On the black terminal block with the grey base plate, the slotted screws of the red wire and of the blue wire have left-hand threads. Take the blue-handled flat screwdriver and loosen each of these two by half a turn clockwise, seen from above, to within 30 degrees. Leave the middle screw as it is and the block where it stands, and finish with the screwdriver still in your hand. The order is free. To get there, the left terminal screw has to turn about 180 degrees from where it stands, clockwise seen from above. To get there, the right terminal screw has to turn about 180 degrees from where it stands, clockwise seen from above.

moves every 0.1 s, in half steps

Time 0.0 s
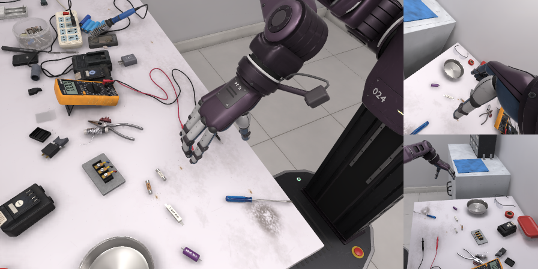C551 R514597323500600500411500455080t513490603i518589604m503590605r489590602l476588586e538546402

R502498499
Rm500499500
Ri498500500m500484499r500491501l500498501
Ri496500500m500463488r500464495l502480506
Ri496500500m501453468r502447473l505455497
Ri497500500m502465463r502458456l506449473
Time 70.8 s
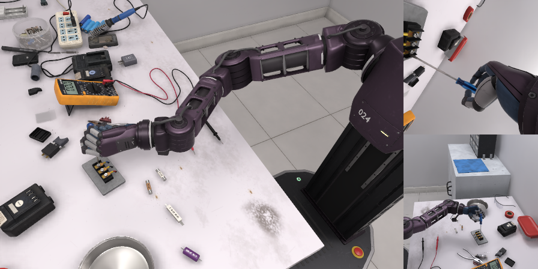C551 R448632355415510552447495415008t515525590i515554591m505536562r492534555l482533550e531626408

R505500505500456500500
R504498507500458500500
R504498507500458500500
R504498507500456500500
R502498507500456500500
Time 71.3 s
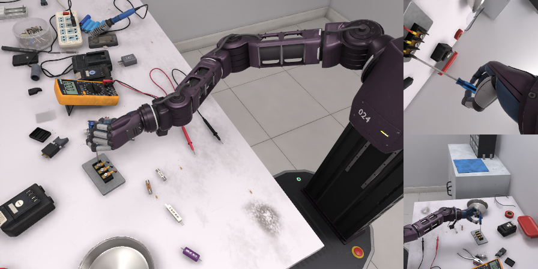C551 R448632356402510519480495402008t515525590i515554591m505536562r492534555l482533550e532625424

R502498507500456500500
R503498505500458500500
R503498505500458500500
R503500505500456500500
R503498505500462500500
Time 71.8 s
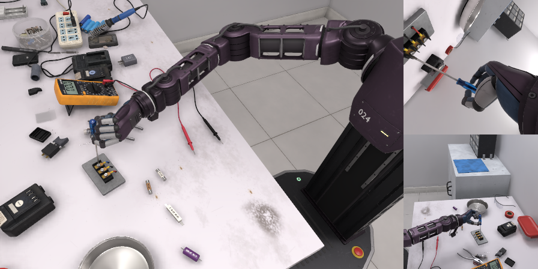C551 R448632356402510485515495401008t515525590i515554591m505536562r492534555l482533550e534621432

hold
R502498501
hold
hold
R502498499t500504500i500495500
hold
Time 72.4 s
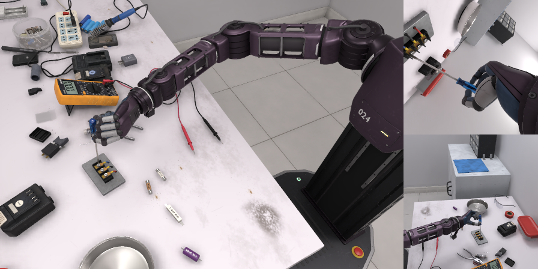C551 R448632356403510479521495402005t515526590i515552592m505536562r492534555l482533550e534620433

Ri501495500
Rt500499500i500499499
Rt500503498i501496497m500500498r500500499l500500499
Rt500507496i501493495m500500497r500500497l500500498
Rt501509496i502492496
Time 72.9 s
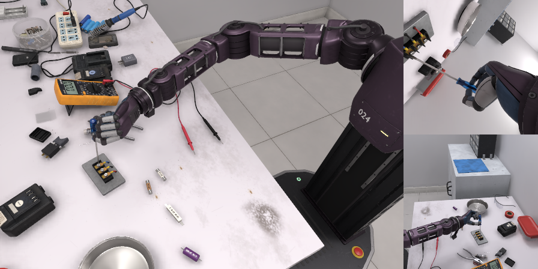C551 R448632356403510479521495402003t515527590i515550590m506536561r492534554l482533549e534620433

Rm500500497l501500498
Rm500500497r500500498l501501498
Rt501508497r500500498
Ri500492497m500500497r500500498l500500498
hold
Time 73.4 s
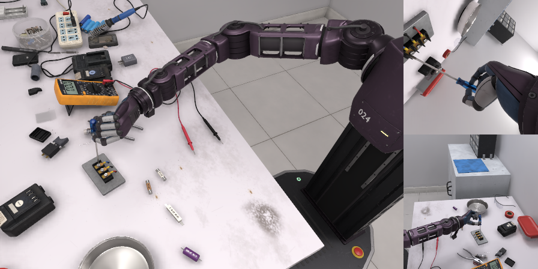C551 R448632356403510479521495402002t515528590i516549591m506536556r492534551l482533546e534620433

Rm500500497r500500498l500500498
R502498499
hold
Rt501509496m500501499r500501498l501499501
hold
Rl501499502
hold
hold
Rl501499501
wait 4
R502492499
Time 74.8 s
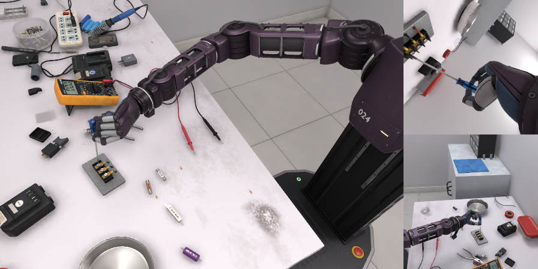C551 R448632356403510479521495402003t515528590i515549591m506537553r492535548l483531547e534620433

R502484499
R503470497499512502500
R502462494500524500500
R503460490500534500500
R500464492499534496500e486464482
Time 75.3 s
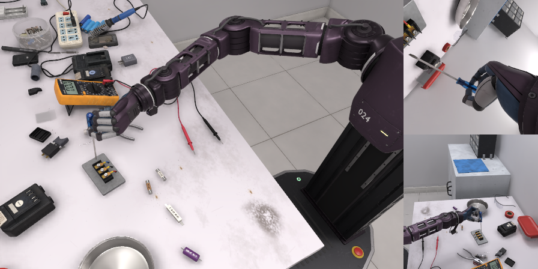C551 R447626356401510492508495400003t515528590i515549591m506537553r492535548l483531547e533616432

R493474494499532489500
R484478500496528482500
R477484502496526478500
R479488502494524478500
R482492504495520480500
